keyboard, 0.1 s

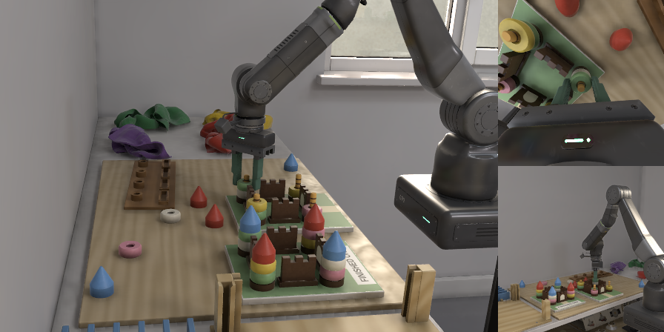R 15 449 1274, 0 100 0, -82 0 57, 41. Base. Camera 1339, 1 31 95, 100 -4 0

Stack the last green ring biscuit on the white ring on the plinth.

> z10
